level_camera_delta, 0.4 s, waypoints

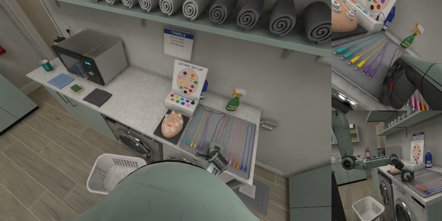R 292 901 329, 1 100 4, 44 -4 90, 16, tips 22 32 129, 23 81 130, 8 52 89, -13 48 79. Base. Camera 911, 0 80 61, 100 0 0

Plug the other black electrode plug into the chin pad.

R505505515500500500501t500499500i500500500m500500500r500501499
